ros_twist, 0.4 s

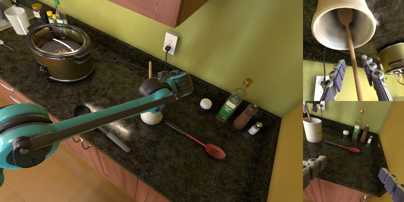R 401 -353 241, 92 10 -38, 12 -99 2, 116. L 791 55 217, 42 60 -68, -83 56 -2, 40. Camera 275 -199 793, 57 27 -77, 54 -84 10

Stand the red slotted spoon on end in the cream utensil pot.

right_twist: {linear: {x: -0.001, y: 0.000, z: 0.000}, angular: {x: 0.00, y: 0.00, z: 0.00}}
right_gripper: {position: 0.116}
left_twist: {linear: {x: -0.037, y: -0.127, z: 0.020}, angular: {x: -0.41, y: 0.10, z: 0.12}}
left_gripper: {position: 0.037}
